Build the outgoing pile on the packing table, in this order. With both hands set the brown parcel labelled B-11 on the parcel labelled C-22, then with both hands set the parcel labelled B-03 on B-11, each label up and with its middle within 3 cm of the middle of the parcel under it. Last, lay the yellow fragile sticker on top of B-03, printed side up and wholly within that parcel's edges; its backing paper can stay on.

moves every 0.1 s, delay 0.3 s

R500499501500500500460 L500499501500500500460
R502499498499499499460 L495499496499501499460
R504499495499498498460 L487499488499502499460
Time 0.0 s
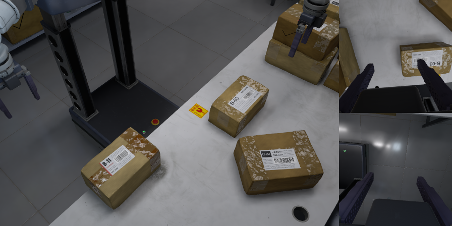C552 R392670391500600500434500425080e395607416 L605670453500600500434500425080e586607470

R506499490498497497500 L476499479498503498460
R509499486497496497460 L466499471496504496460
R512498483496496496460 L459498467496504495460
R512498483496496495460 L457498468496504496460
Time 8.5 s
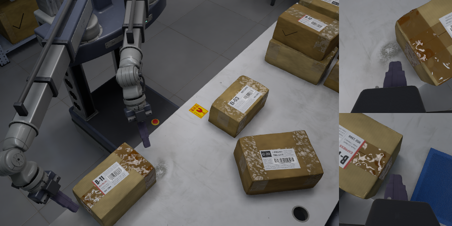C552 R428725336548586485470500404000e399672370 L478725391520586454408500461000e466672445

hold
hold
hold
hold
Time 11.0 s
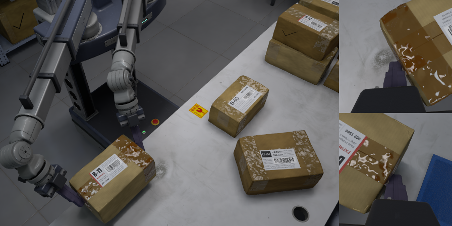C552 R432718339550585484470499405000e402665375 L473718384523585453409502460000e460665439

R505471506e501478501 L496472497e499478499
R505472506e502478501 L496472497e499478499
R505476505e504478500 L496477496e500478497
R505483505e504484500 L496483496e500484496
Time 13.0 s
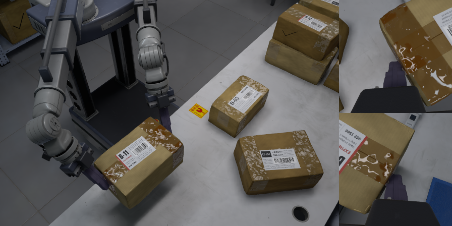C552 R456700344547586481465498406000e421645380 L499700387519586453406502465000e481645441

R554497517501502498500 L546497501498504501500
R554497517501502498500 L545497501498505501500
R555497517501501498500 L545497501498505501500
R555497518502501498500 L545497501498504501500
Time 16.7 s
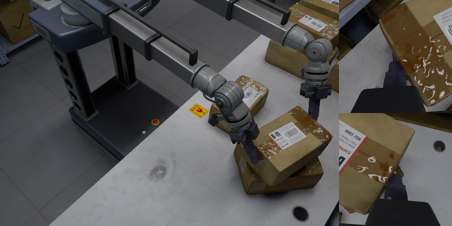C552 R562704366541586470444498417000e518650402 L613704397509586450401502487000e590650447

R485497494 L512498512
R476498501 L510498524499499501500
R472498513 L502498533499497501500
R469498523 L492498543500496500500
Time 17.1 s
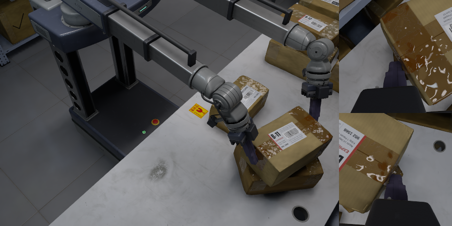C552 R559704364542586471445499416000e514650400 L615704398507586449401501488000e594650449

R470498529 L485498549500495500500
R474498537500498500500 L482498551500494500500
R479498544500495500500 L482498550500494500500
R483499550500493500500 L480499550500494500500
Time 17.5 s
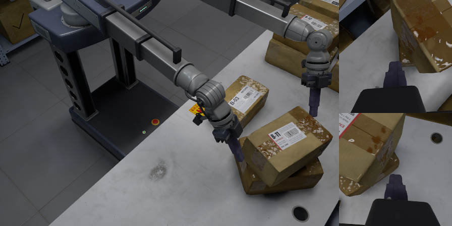C552 R548704371543586472445500416000e502650409 L615704414509585449401500483000e590650465

R487499552500492500500 L479499549500494500500
R491499551500491500500 L479499548501494500500
R493499550501491500500 L478499547501494500500
R497499545501491500500 L477499547500494500500
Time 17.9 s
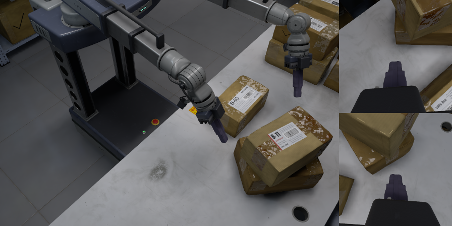C552 R540704387545585474451500413000e494650422 L608704433513585449403500476000e581650481

R501499539500491500500 L476499546500494500500
R505500530500492500500 L476500543500495500500
R508500520500493500500 L478500538500495500500
R509499511500495500500 L483500528500496500500
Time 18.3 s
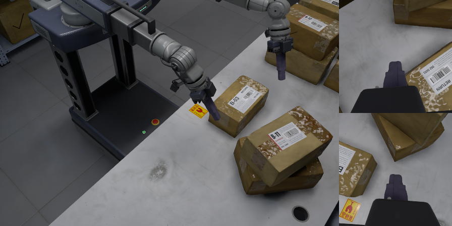C552 R537704410548586481464500407000e488650440 L598704456518585451406500466000e565650504

R508499505 L488499520501497500500
R504499501501499500500 L494499511
hold
R500499500500500500500
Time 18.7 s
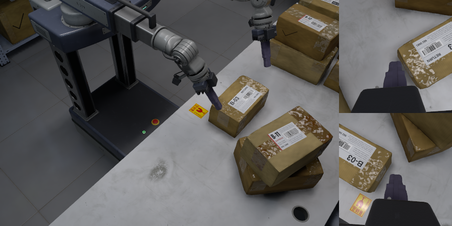C552 R541704418550586485472500404000e491650444 L589704471521585452409500459000e555650515

hold
hold
hold
R499499500
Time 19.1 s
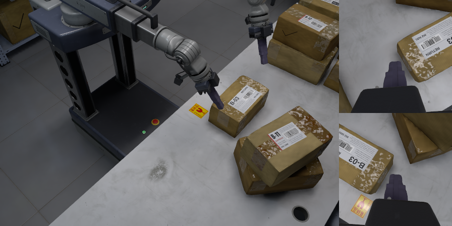C552 R542704418550586486473500404000e491650443 L589704472522586453409500459000e554650516

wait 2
L499499500
R499504500e500505500 L499504500e500505500
R499512500e500513500 L500512500e501513500
R500520500e501519500 L500519500e501519500
R500523500e501522499 L500523500e501522500
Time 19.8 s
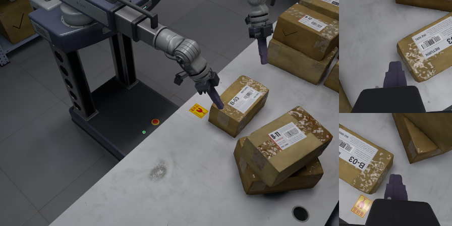C552 R541704418550586486473500404000e491651443 L588704472522586453409500459000e554651516

R500522500e500523500 L500523500e501523500
R500517500e499519500 L500517500e500519501
R500508500e500509500 L499508501e500509501
L499501501
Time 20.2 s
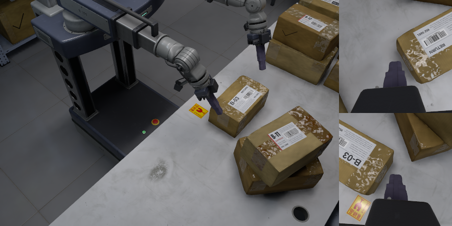C552 R541714418550586486473500404000e491660443 L589714472521586453409500459000e554660516

hold
hold
hold
R499501501 L500501500
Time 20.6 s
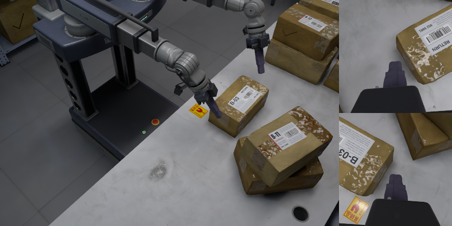C552 R541716418550586486473500404000e491662443 L588716472522586453409500459000e554662516

R499507501e499508500 L500506500e501508500
R500515500e500516500 L500515500e501516500
R500522500e501521499 L500522500e501521499
R500526500e502523499 L499526500e502523498
R500525500e502523499 L499525500e501523499
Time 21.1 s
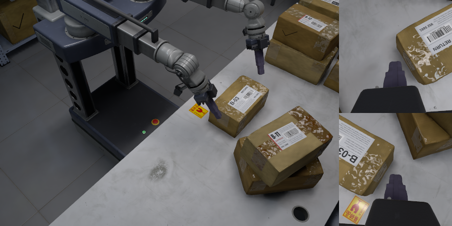C552 R541718418550586486473500404000e491664443 L588718472522586453409500459000e554664516

R500522500e499522500 L500521500499500500500e500522501
R499514500e498517501 L500514500e500517502
R499505500
hold
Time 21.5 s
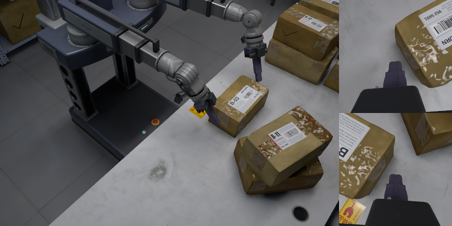C552 R542730418549586486473500404000e491676443 L588730472521586453409500459000e554676516

hold
hold
R505499507 L494499494
R510499513 L490499489
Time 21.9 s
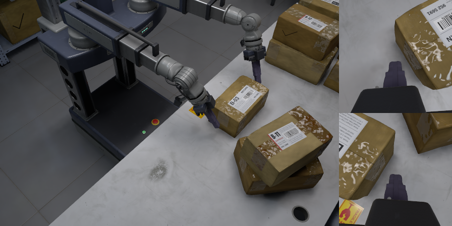C552 R541731418550586486473500404000e491677443 L588731472521586453409500459000e554677516

R510499513 L490499489
R507499509 L492499491
R506499508 L493499492
R507499508 L493499492
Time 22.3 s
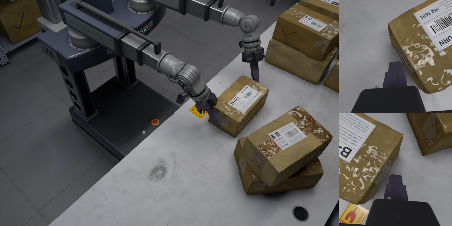C552 R544731422549586486473500404000e494677446 L585731469521586453409500459000e552677513

R506499508 L493499492
hold
hold
hold
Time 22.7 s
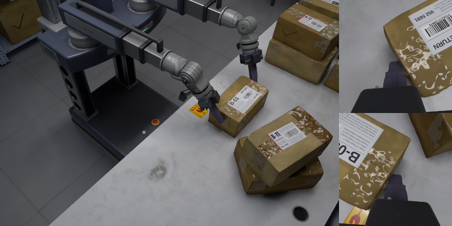C552 R546731424549586484472499404000e495677448 L584731467523586454409501458000e550677511

R504497506 L495497494
R504492506e502494501 L495492494e499494498
R505486506e502488501 L495486494e500488498
R504480506e502483501 L494480495e499483499
R504476506e501479501 L494476495e499479500
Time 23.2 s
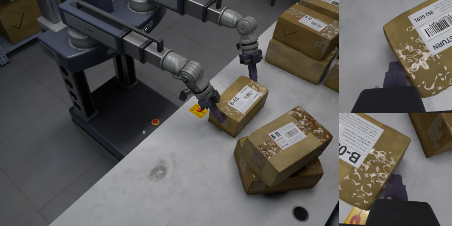C552 R546730424548586484472498404000e495676449 L584730467523586454409502458000e550676511

R504472506e499478502 L494472495e498478501
R504469506e497478502 L494469495e497478503
R504469506e497478502 L494469495e498478502
R504470506e499478502 L495470495e499478501
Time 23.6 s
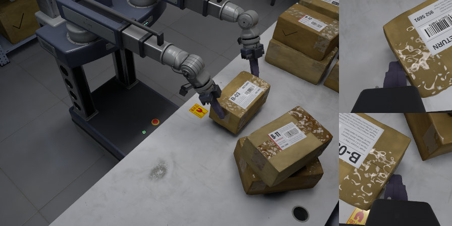C552 R546722424549586484472498404000e495668449 L584721467523586454409502458000e550668511

R504471506e500478501 L495471494e500478499
R504472506e501478501 L495472494e500478498
R504472506e501478501 L494472495e499478499
R504470506e500478501 L494470495500502502500e499478500
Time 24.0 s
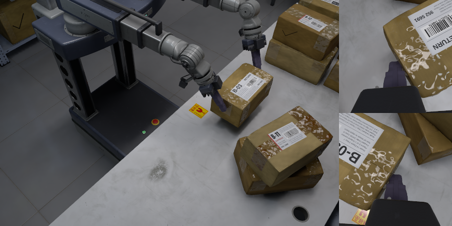C552 R546711424550585484472498404000e494658449 L584711467524585453409502458000e550658512

R504471506e500478501 L494471495e499478500
R504471506e500478501 L495471495e499478499
R504472506e501478501 L495472495e499478499
R504472506e501478501 L495472495e499478498
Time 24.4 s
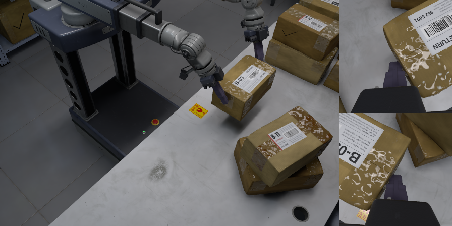C552 R546701424550585484472498404000e494648449 L584701467523585453409502458000e549648512

R504471506e500478501 L494471495e499478499
R504471506e500478501 L494471495e499478499
R504472506e500478501 L494472494e499478499
R504471506e500478501 L495471494e499478499
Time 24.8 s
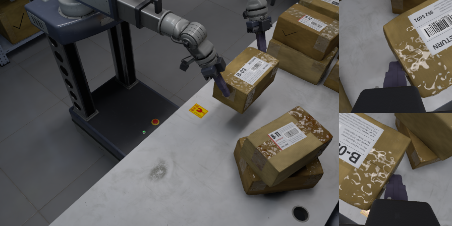C552 R546691424550585484472498404000e494638449 L584691467523585453409502458000e550638512

R504472506e500478501 L494472495e499478499
R504472506e500478501 L494472495e499478499
R504473506e501478501 L494473495e500478498
R503477506e504478500 L495478495e501478496
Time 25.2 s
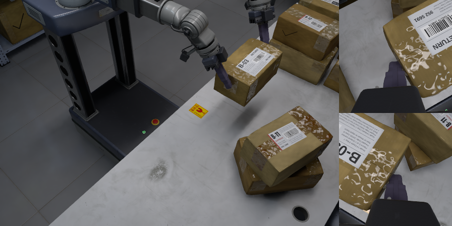C552 R546682424550585484472498404000e494630449 L584682467523585453409502458000e550630512

R504483506e503484500 L495483495e501484496
R504490506e502492501 L494490494e500492497
hold
L494498495
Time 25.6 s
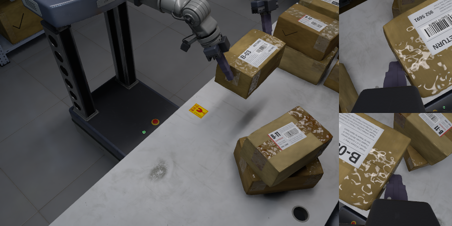C552 R546673423548586484472498404000e495618448 L584673467523586454409502458000e550618511

hold
hold
R506497501 L497497489
R507497496502500498500 L500497482498503501500
R509498489502501498500 L503498474498504501500
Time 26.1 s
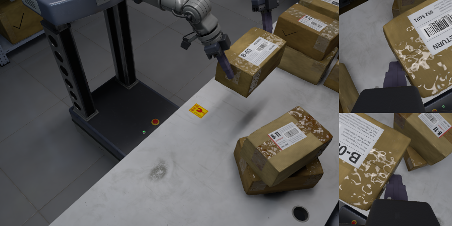C552 R546672424548586484472498404000e495618448 L584672467523586454409502458000e550618511

R511498484501502499500 L505498468498504502500
R514498478501503499500 L508498461498505502500
R516497473502503498500 L510498456499506501500
R516497471502503498500 L511498452499507501500
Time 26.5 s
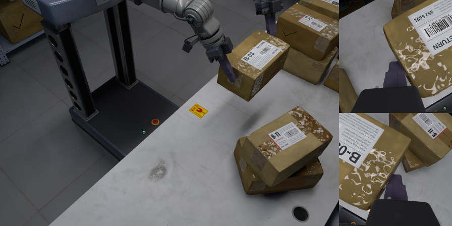C552 R548672417548586483469498405000e498618443 L588672459521586454408502461000e555618504

R516497471501503498500 L510497452498507502500
R517497472501504498500 L510497452498506502500
R517497471501504498500 L510497452498506501500
R517497471501503498500 L509497452498507501500
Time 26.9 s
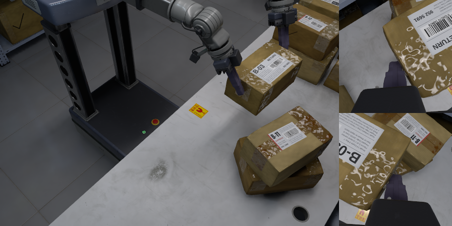C552 R552672403547586480462498407000e504618432 L595672442518586452405502467000e565618489

R517497472501503498500 L509497451498507502500
R518497473501504498500 L509497452498506502500
R518497472501504498500 L508497452498506501500
R518497474501503498500 L506497454499506501500
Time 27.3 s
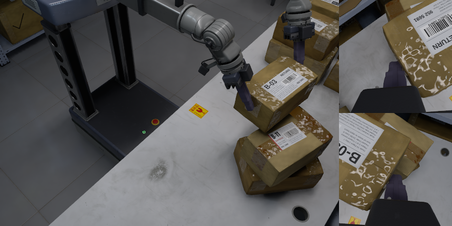C552 R557672388545586476456498410000e510618420 L602672424515586451403502474000e575618472

R517497477501502498500 L505497457498506502500
R516497481502502498500 L502496462498506502500
R514497486501502498500 L500496468498505502500
R512496492501501498500 L497496475498504502500
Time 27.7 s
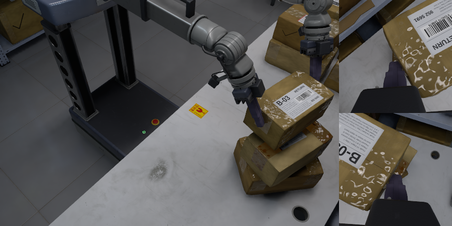C552 R562672374543586473450498414000e516618408 L609672407512586450402502480000e584618456

R511496496 L495496481
R510496501 L492497487
hold
hold
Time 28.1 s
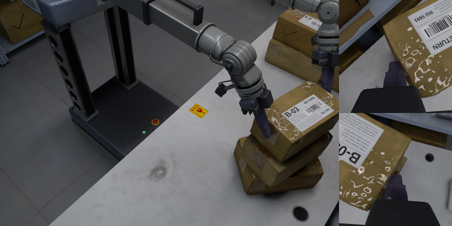C552 R564672366542586472447498416000e519618402 L612672398510586450401502484000e589618448

hold
R508499507 L489499494
R508504507e504507502 L489504494e496507496
R508509507e503512502 L489509494e496512496
R507508508e503511502 L489508494e496511496
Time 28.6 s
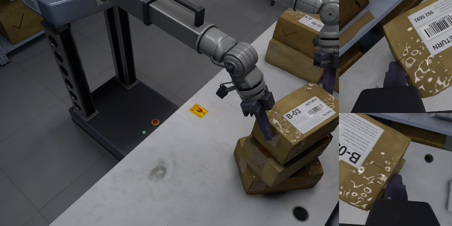C552 R564673366542586471446498416000e520618401 L613673397510586450401502484000e589618447

L489503494
R508498508
hold
hold
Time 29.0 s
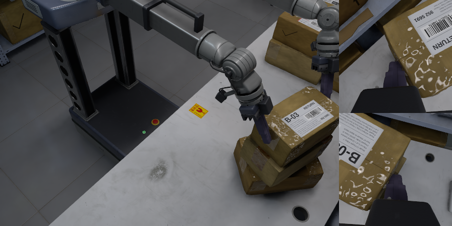C552 R564676366542586471446498416000e520622401 L613676397510586450401502484000e589622447

R508498506 L490498494
R504497504 L494497497
R499497502 L499497500
R492497497 L506497505499502501500
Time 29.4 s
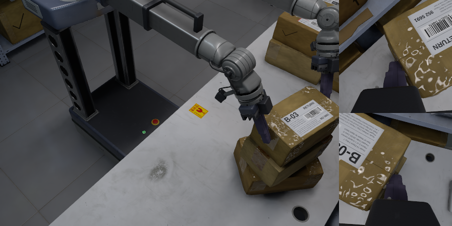C552 R564676366542586471446498416000e519622402 L612676397510586450401502484000e589622447

R486497492 L513497510
R483497490500501498500 L514492512494501500500
R485497492499502498500 L510486508489500499500
R488496495499503498500 L504479505485500498500
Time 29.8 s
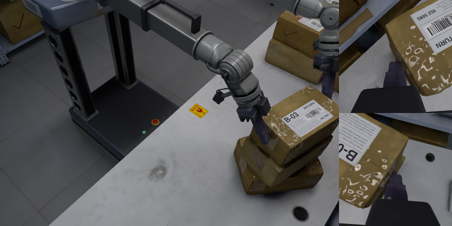C552 R561676364544586473448500415000e516622399 L616676399508586449401501485000e593622449

R488495496498504498500 L500473503483500497500
R488494496498505497500 L495470502482499497500
R487493495498506496500 L490470503482498497500
R487494495498506497500 L474476508486495497500
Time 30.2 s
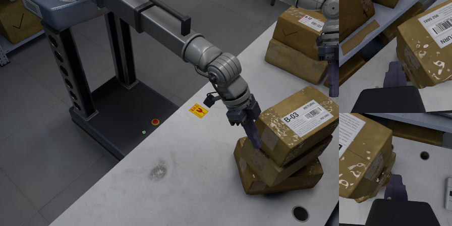C552 R555675361545584469444500417000e510622399 L618669401510573433401500486000e593622460

R488494496498505497500 L458483512492491498500
R489494497498504498500 L449491515496489499500
R489494497498504498540 L449496516499489500526
R491494497498504498540 L450500517501489500500
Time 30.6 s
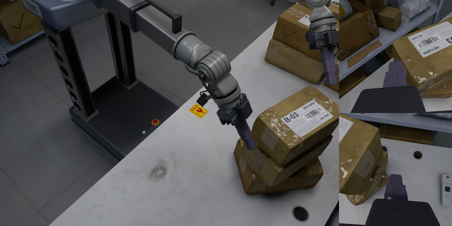C552 R550673359546581463437500422000e505622401 L608659404518558421402500478000e578622471

R492495497498504498540 L451502519502489501500
R492495497498504498540 L450505520503489502500
R492495498498503498540 L451507522504488502500
R492495498498503498540 L452509523505488503500
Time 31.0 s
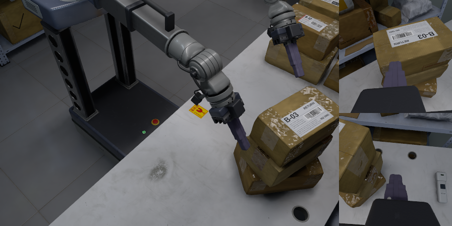C552 R547672357546578458433500426002e501622403 L586659412531559425407500462000e551622478

R492495498498504498540 L453510524506489504500
R492495498498504499540 L453513525507488505500
R492495498498504499540 L454515527508488506500
R491494497498504498533 L454517528509488507500
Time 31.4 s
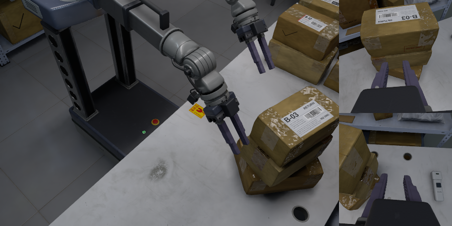C552 R543670356546576454429500430038e498622404 L566663421540565435415500447026e527622483

R491494498498504498500 L457518528510488508500
R491494498498504498500 L462518526510489509500
R492495497498503498500 L470516522509492510500
R493496498499503499500 L479513515507494508500
